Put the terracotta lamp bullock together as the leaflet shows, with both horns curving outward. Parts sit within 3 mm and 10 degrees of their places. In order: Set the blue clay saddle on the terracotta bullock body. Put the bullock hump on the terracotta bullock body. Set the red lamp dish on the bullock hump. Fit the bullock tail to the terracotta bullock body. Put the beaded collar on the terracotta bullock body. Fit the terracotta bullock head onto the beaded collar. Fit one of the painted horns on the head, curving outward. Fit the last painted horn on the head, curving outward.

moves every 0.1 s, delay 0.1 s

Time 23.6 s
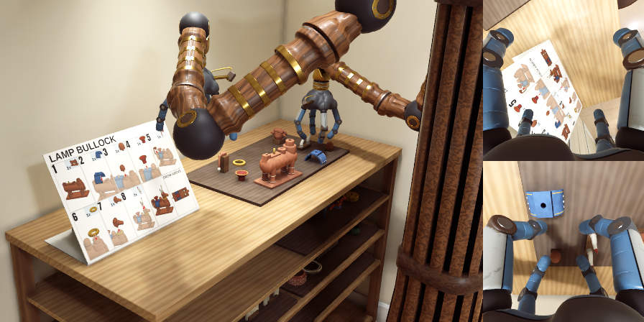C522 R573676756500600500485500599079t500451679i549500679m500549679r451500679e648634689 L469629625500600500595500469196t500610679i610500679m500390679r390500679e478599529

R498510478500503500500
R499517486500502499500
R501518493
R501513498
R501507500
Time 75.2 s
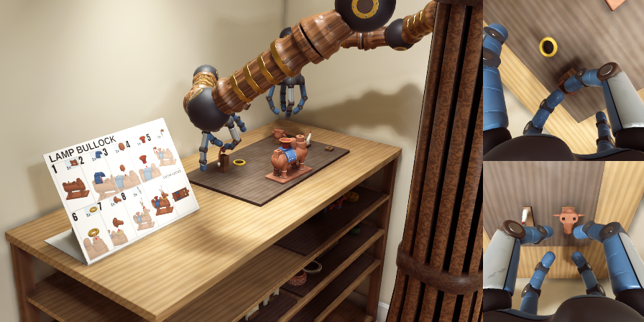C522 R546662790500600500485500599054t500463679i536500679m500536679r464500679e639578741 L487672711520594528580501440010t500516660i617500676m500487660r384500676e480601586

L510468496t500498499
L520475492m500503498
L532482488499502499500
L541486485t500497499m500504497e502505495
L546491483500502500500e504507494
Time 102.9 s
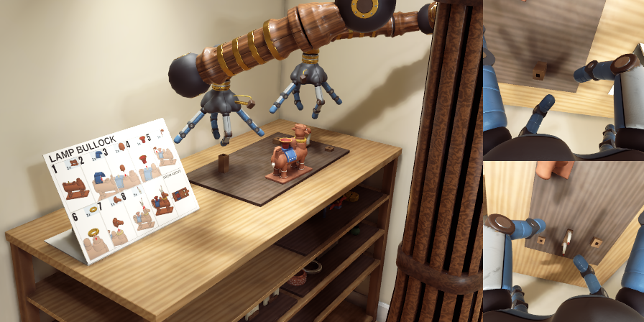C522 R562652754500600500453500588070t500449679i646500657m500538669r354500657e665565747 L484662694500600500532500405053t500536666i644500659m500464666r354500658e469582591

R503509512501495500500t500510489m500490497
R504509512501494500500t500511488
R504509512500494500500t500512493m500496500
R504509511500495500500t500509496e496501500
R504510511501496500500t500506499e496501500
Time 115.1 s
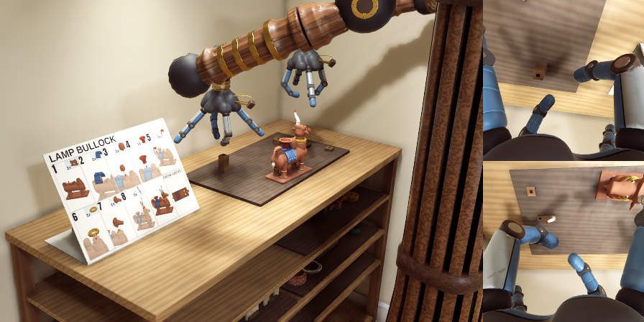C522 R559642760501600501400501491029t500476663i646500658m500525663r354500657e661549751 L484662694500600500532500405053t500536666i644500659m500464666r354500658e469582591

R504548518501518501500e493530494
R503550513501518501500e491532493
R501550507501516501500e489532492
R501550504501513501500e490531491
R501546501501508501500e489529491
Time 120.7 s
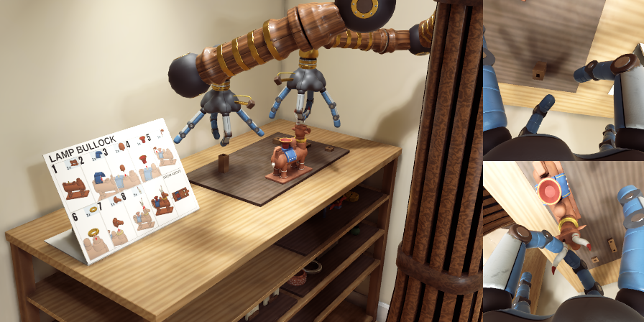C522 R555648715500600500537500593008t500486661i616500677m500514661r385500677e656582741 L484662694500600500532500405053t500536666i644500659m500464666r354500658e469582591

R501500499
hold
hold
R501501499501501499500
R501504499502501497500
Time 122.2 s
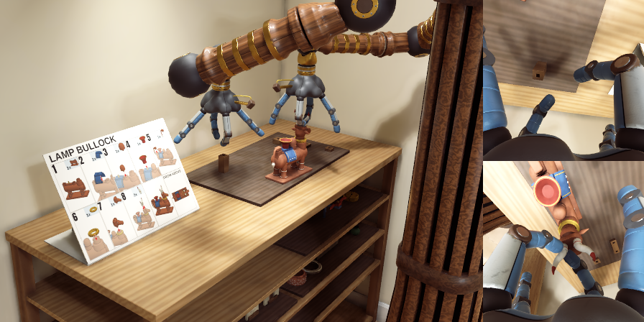C522 R555653715503600502538497592008t500486661i616500677m500514661r385500677e655583740 L484662694500600500532500405053t500536666i644500659m500464666r354500658e469582591

hold
R501499499t500503498m500495497
R501498499t500501499m500498499
Rt500499500m500501500
Rt500499500m500501500
Rt500498500m500502500
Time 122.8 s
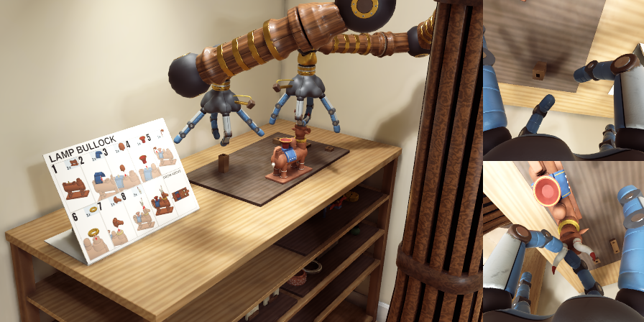C522 R556653715503600502538497592011t500485662i616500677m500515662r385500677e655583740 L484662694500600500532500405053t500536666i644500659m500464666r354500658e469582591

R501498499t500497499m500502499
R501493499t500494500i507500497m500506500r493500497
R500486499t500493501i517500491m500508501r481500490
R500475498i519500489r482500490e495488506
R501467497t500497501i516500490m500504501r484500489e495483508
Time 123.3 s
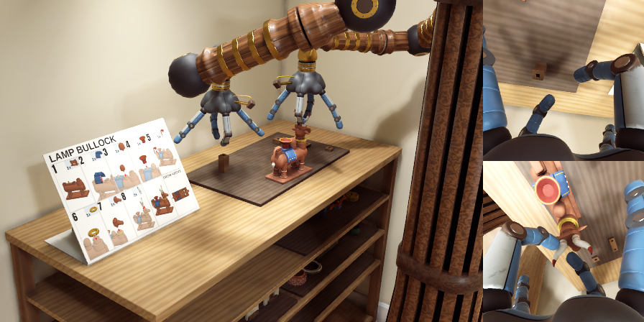C522 R555649715503600502538497592025t500477662i627500672m500522662r373500671e655582740 L484662694500600500532500405053t500536666i644500659m500464666r354500658e469582591

R503463492i513500490r487500491e494484507
R505463484i510500492r490500493e492475510
R508467473i507500494r493500495e490470511
R510474464e487480506
R510482464i501500499e488495501
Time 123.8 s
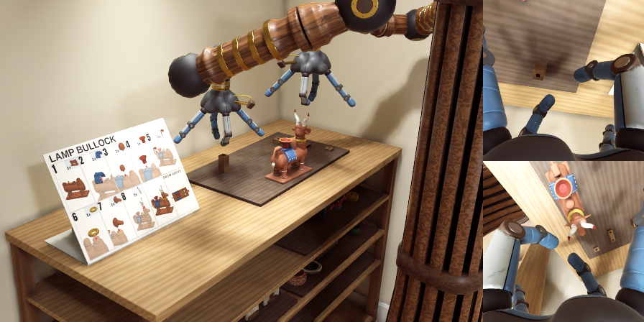C522 R559629705502600502538497592029t500476663i644500659m500524663r356500659e651569746 L484662694500600500532500405053t500536666i644500659m500464666r354500658e469582591

R509489469i502500498r498500498e489501499
R506494476e491500500
R504497483e492492502
R503499491e497491503
Rr497500497
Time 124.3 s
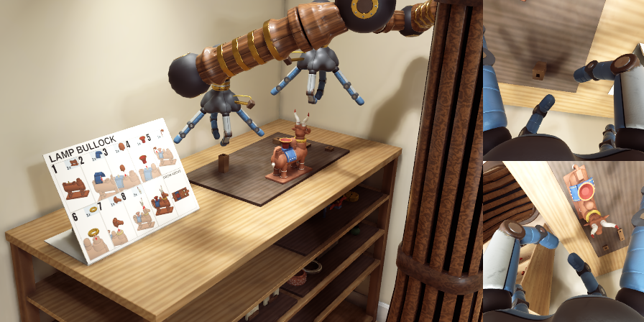C522 R561626694502600502538497592029t500476663i644500659m500524663r356500660e648567746 L484662694500600500532500405053t500536666i644500659m500464666r354500658e469582591

hold
hold
hold
hold
hold
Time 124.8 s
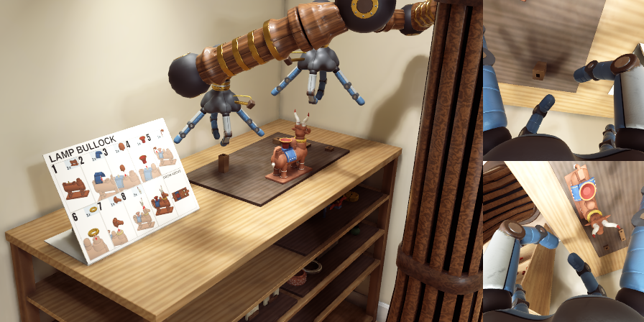C522 R562626693503600502538497592029t500476663i644500659m500524663r356500660e648566747 L484662694500600500532500405053t500536666i644500659m500464666r354500658e469582591

hold
hold
hold
hold
hold
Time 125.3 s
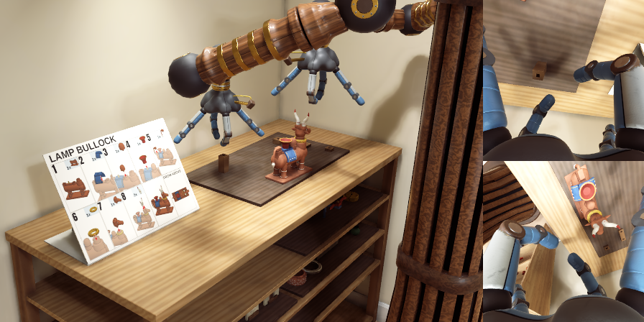C522 R561626694503600502538497592029t500476663i644500659m500524663r356500660e648566747 L484662694500600500532500405053t500536666i644500659m500464666r354500658e469582591

done
